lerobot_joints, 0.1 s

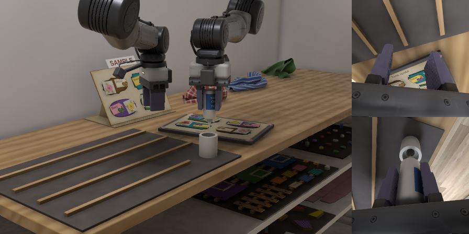R joints 8 -6 -105 88 9 -92 -8, 3 150 137, 0 0 -100, -92 -39 0, 31. L joints 4 35 -69 110 16 -79 -55, 190 135 109, 0 0 -100, 83 -56 0, 50. Torso joints 741. Base. Camera -656 1204 441, 57 -78 -26, -81 -59 0
{"right_j1.pos": 7.9, "right_j2.pos": -5.8, "right_j3.pos": -104.8, "right_j4.pos": 88.0, "right_j5.pos": 9.3, "right_j6.pos": -91.8, "right_j7.pos": -7.9, "right_grip.pos": 33, "left_j1.pos": 3.6, "left_j2.pos": 34.7, "left_j3.pos": -69.2, "left_j4.pos": 109.8, "left_j5.pos": 15.5, "left_j6.pos": -78.5, "left_j7.pos": -54.6, "left_grip.pos": 54, "t1.pos": 741.3, "forward.pos": 0.0, "left.pos": 0.0, "turn_left.pos": 0.0}

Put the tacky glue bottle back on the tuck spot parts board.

{"right_j1.pos": 7.6, "right_j2.pos": -6.9, "right_j3.pos": -104.8, "right_j4.pos": 85.9, "right_j5.pos": 9.1, "right_j6.pos": -90.6, "right_j7.pos": -8.1, "right_grip.pos": 30, "left_j1.pos": 3.6, "left_j2.pos": 34.7, "left_j3.pos": -69.2, "left_j4.pos": 109.8, "left_j5.pos": 15.5, "left_j6.pos": -78.5, "left_j7.pos": -54.6, "left_grip.pos": 54, "t1.pos": 741.3, "forward.pos": -0.1, "left.pos": 0.1, "turn_left.pos": 0.0}
